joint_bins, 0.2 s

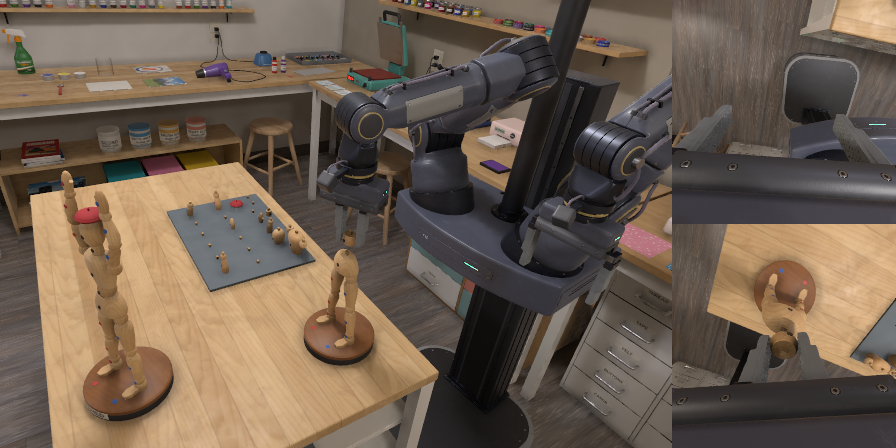R joints -71 71 -83 92 52 78 141, 454 -30 255, -1 1 -100, 41 -91 -1, 29. L joints 1 -14 0 137 -23 59 13, 240 256 265, 0 0 -100, 0 -100 0, 110. Torso joints 591. Base. Camera 923 499 707, -54 -66 -52, -80 60 7

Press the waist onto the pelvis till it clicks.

129 133 127 127 133 128 127 1 128 128 128 128 128 128 128 255 128 128 128 128
